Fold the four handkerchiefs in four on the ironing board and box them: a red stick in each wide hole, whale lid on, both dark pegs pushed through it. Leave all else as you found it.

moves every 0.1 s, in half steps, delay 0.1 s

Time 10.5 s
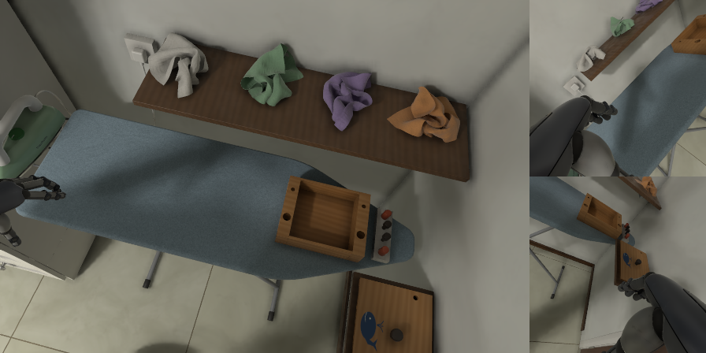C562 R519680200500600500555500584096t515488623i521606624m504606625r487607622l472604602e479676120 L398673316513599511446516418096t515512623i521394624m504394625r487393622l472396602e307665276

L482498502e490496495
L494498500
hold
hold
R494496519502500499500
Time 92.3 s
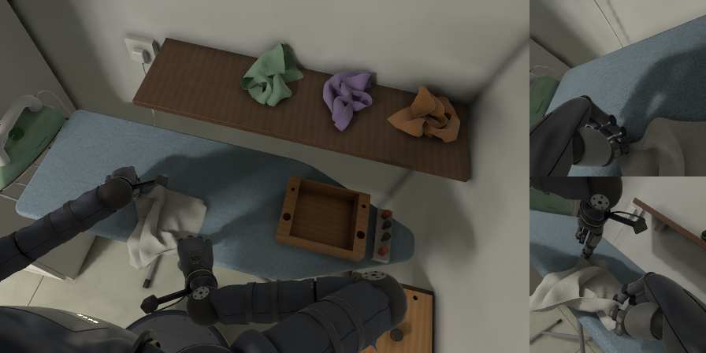C562 R468717310478595522483475595000t520556620i523564626m505536618r490543556l478542551e559651274 L427734359501600497533497406000t515459626i524450625m506452626r490460566l479461560e367692292

Lt502478490i496510496m498511493r500500498l500500498
L497504499t505463479i494517492m497518488r500500497l501500497
Lt506457472i493520489m496521485
L498504501m495520486r500500497l501499497
L500504500t506460474r500500497
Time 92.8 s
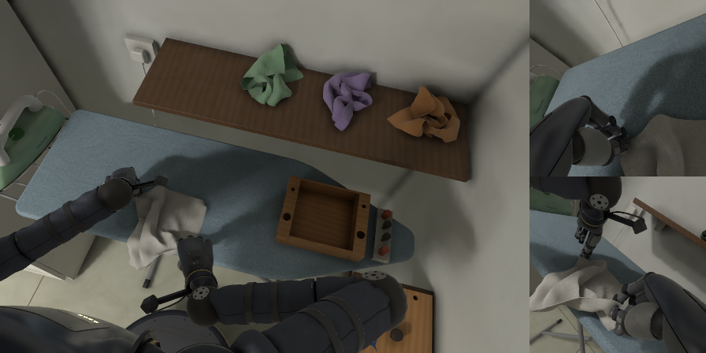C562 R468717310478595522483475595000t520556620i523564626m505536618r490543556l478542551e559651274 L427735359501600497533497406000t516454623i524452625m506454625r490460563l479461557e367693291

Lt506462475l500500498
Li493519490r500500497l500500498
Ll500500498
Lr500499497l500499498
Li493520489l500499498
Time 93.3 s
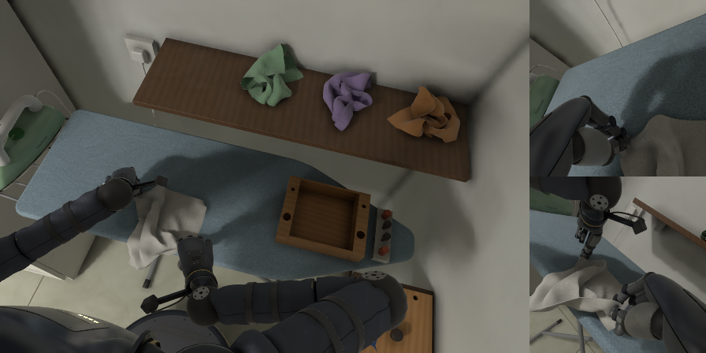C562 R468717310478595522483475595000t520556620i523564626m505536618r490543556l478542551e559651274 L427735359501600497533497406000t515454623i524451625m506454625r490460558l479460553e367693291

R500500500
Lr499499499
Ll500499499
L500496500r500499499
L499488503r500499499
L498480505r500499499
L496476506r500499499
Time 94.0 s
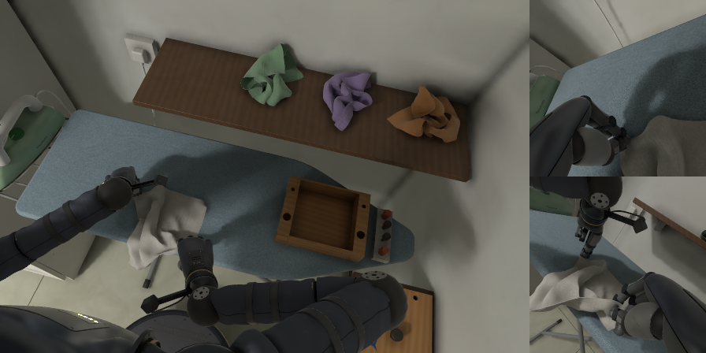C562 R468717310478595522483475595000t520556620i523564626m505536618r490543556l478542551e559651274 L427733359501600497533497406000t515453623i524452625m506454625r490458556l478458551e367692292

L497478503r500499499
Lt500504501i500498500m500497500r500499500
Lm500495500r500501504l501501503
Lt499503501m500495501r500502506l501502505
Lt501479490i496511495m499508495r500500501l500500501
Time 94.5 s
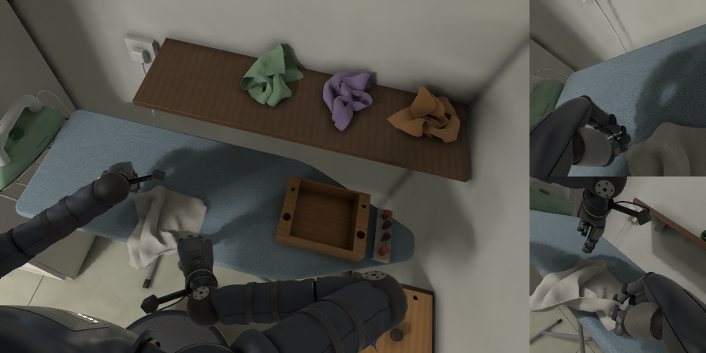C562 R468717310478595522483475595000t520556620i523564626m505536618r490543556l478542551e559651274 L426729360501600497533497406000t516456624i525449625m506451624r490458558l479459553e367692293

Lt502475487i496513494m499511494r500499497l500499498
Lt501485493i497509497m499506497r500499497l500499498
Lt501492496i498506498m499503498l500500499
L501498497500496500500t500499498i499501499m500497500r500501502l501501501
L504498494500492500500t499512501i501492501m499488502r500501504l501502503
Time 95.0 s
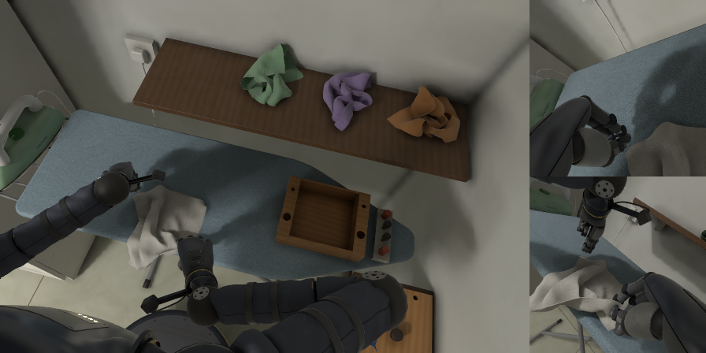C562 R468717310478595522483475595000t520556620i523564626m505536618r490543556l478542551e559651274 L426730360501600497534497406000t515453623i525449626m504453624r490458557l478459552e367692293

L505498492500486500500t499520501i500488500m500482502r500503505l501502506
L505498492501482502500t499520501i501484501m500483502r500501506
L507498491501482502500t500512501i500489500m501490501
L507496489500484500500i499494500m501496500r500499503l500500502
L507496489500482500500i499499500m501499500
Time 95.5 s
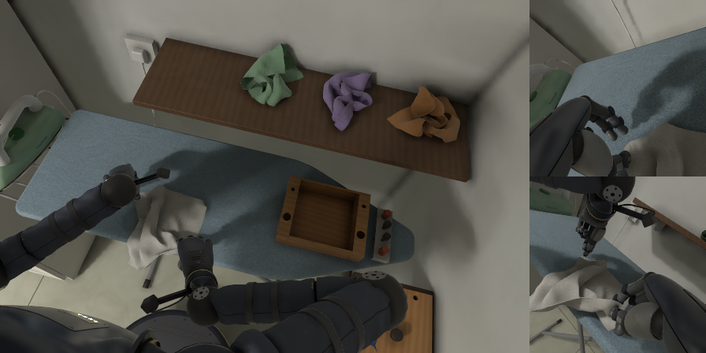C562 R468717310478595522483475595000t520556620i523564626m505536618r490543556l478542551e559651274 L428729357501600497547497412025t515474624i526433626m505433626r490460565l479461558e373694291

L507498491503482501500i499500500l500500501
L505498492501486502500t500499500
L502500495500492500500i499501499m501501499
L502498499500496500500
hold
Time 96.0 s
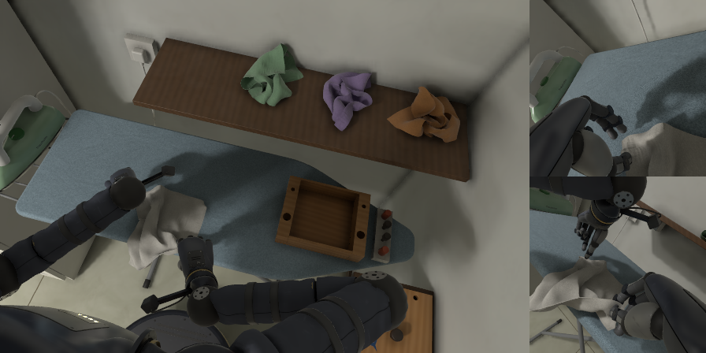C562 R468717310478595522483475595000t520556620i523564626m505536618r490543556l478542551e559651274 L429728355501600498557498418025t515473624i524433625m506433625r491459566l479461559e377694290

L500500500
hold
hold
L499510498
L499522498
L499526498502500499500
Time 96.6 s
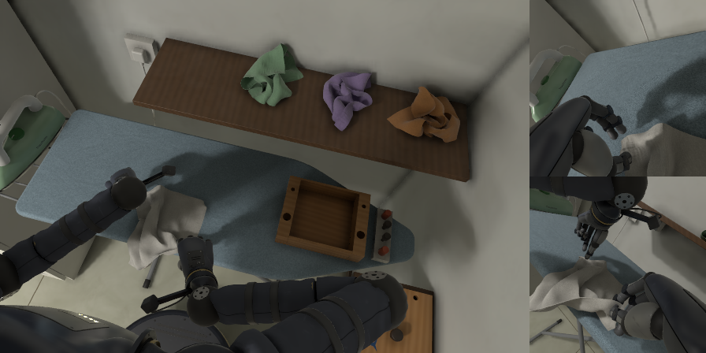C562 R468717310478595522483475595000t520556620i523564626m505536618r490543556l478542551e559651274 L429730355501600498557498418024t515473624i524434625m506434625r491459566l479461559e377695290

L500524500
hold
L500504500
hold
hold
L499502498
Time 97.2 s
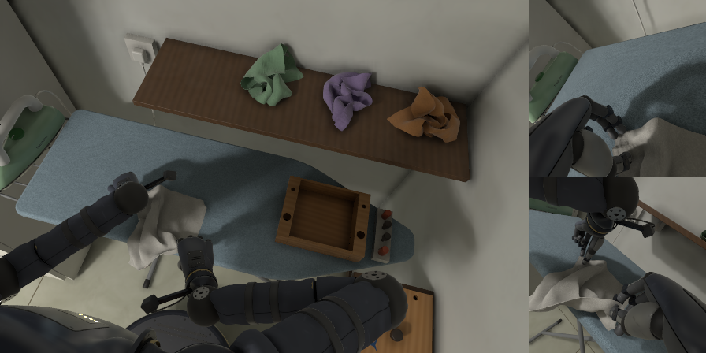C562 R468717310478595522483475595000t520556620i523564626m505536618r490543556l478542551e559651274 L429734355501600499557498418024t515473624i524434625m506434625r491459566l479461559e377695289

L499504498
L498504501
L498504501t501495500i500502500m500502500
L500504500t501487497i499506499m500506498r499500498l500499498
L500506500t502479494i499510498m499509497r499500497l501500497
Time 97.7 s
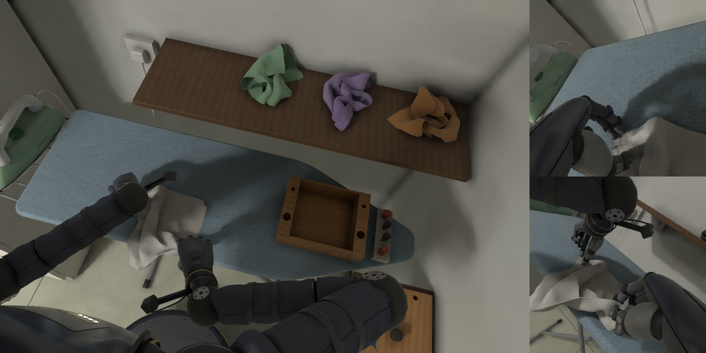C562 R468717310478595522483475595000t520556620i523564626m505536618r490543556l478542551e559651274 L429734355501600499557499418018t515469624i524435625m506436624r490459565l479461559e377695288

Lt501485496i499508498l501500497
Lt500497499i500504499m500503500r500500497l501500497
Lt499505502i500500501m500499501r500500497
Lt499507503i500499501m501498502l500500498
Lt499506502r500499497l500500498
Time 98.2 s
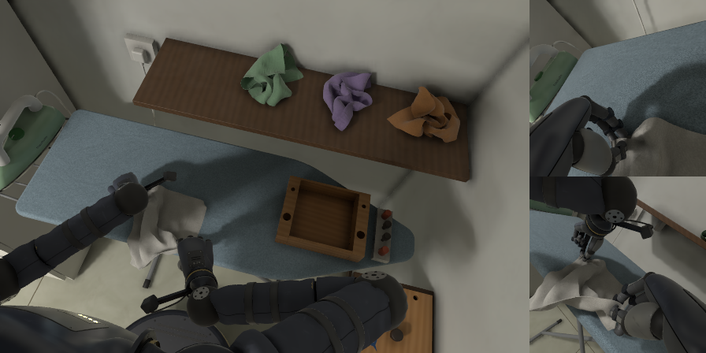C562 R468717310478595522483475595000t520556620i523564626m505536618r490543556l478542551e559651274 L429735355501600499558499418004t516460622i523442624m506441623r490460561l479460555e377695288

Lt500504502l500499498
Lt500503501m500500501r500499499l500499500
Lt500498500i500501500m500501500r500500502l500500501
Lt502483494i499508498m499508497
Lt504468484i498516494m499515493r500499500
L501506497t505466480i497518492m499517491r500499498l500499498
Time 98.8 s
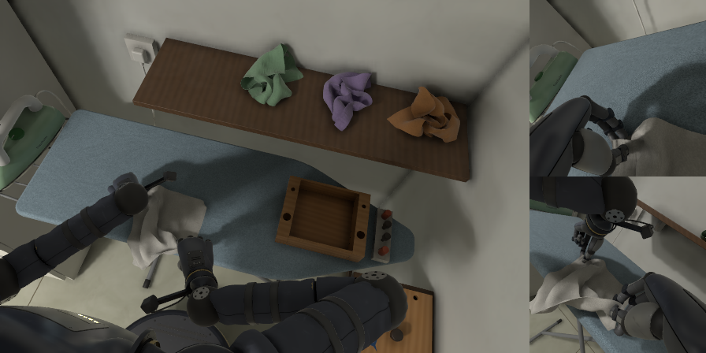C562 R468717310478595522483475595000t520556620i523564626m505536618r490543556l478542551e559651274 L429735355501600499557499418000t515458622i523443624m506445623r490459561l478460555e377695288

Li497518492m499515492l501499498
Lr500499497l501499498
Li499519491l500499498
Lt506470482i499520491m499515492
Lr500499498
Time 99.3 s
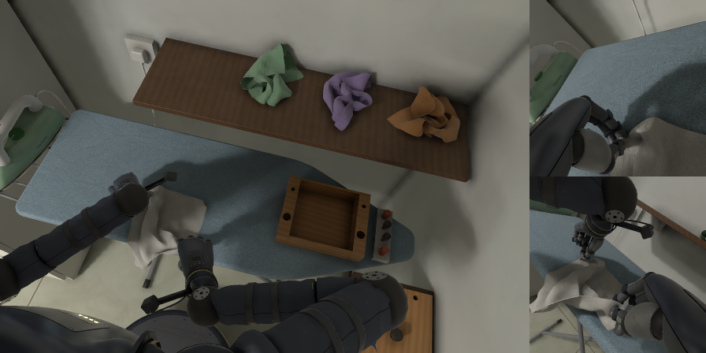C562 R468717310478595522483475595000t520556620i523564626m505536618r490543556l478542551e559651274 L430735355501600499557499418000t514455620i520443624m506447622r490457557l478459552e377695288

hold
Lt505469481i493517492m497517491
Li492515493
L500506500
Lt505468481m498518490
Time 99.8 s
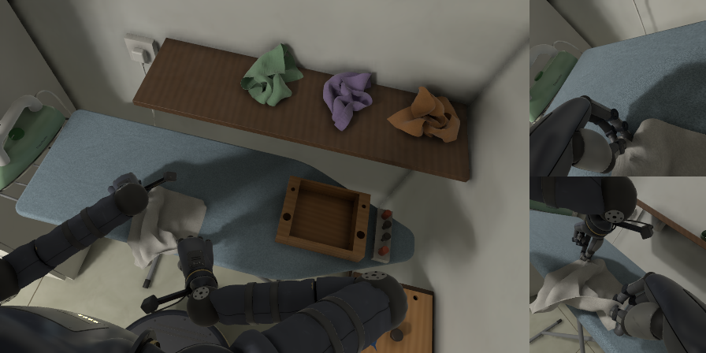C562 R468717310478595522483475595000t520556620i523564626m505536618r490543556l478542551e559651274 L429735355501600499557499418000t516455621i528448623m506446623r490457556l478458551e377695288

hold
Li491515493
Lt505468480m499518490
Li491516493
Lm499519490
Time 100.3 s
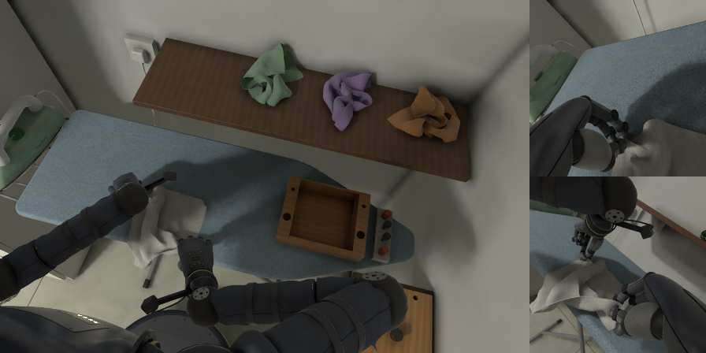C562 R468717310478595522483475595000t520556620i523564626m505536618r490543556l478542551e559651274 L429735355501600499557499418000t515454621i527448624m505447624r490457556l478458551e377695288

hold
L498498501500502500500i495519491
L496492501500504500500t507467480i496519490
L496486506501508502500i496520490
L495476510501514502500i494519490m499518489
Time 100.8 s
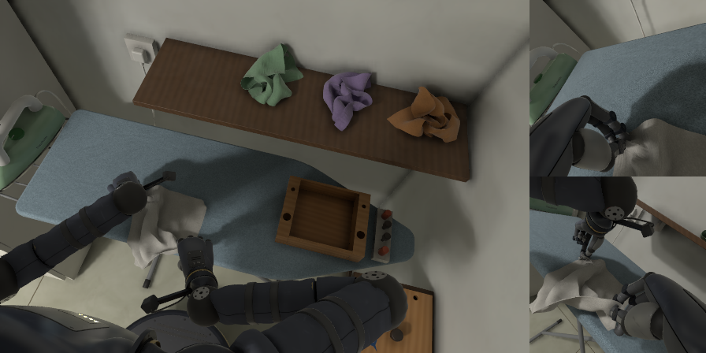C562 R468717310478595522483475595000t520556620i523564626m505536618r490543556l478542551e559651274 L429733356501600499555499416000t515454621i525447625m505448624r490457556l478458551e376695289

L495476515501520502500t506466479
L494486519503526501500
L493494522504530500500i495520490
L491498522504532500500
L492498520504532500500
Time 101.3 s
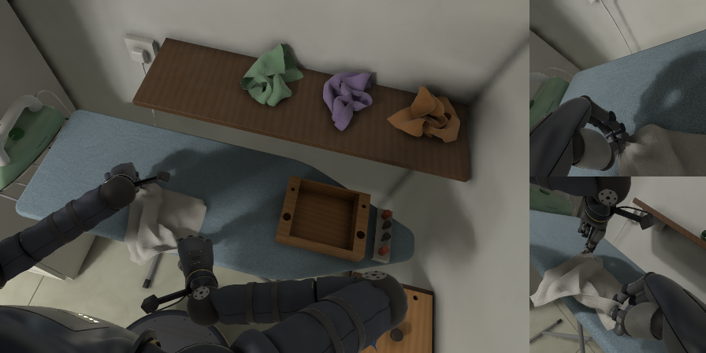C562 R468717310478595522483475595000t520556620i523564626m505536618r490543556l478542551e559651274 L427730361500600502532502405000t514454622i524447625m506448624r490457556l478458551e368692292

L494498519504532500500
L494498519504532500500
L495500521504532500500e458480518
L494500519504532499500
L494500519504532499500
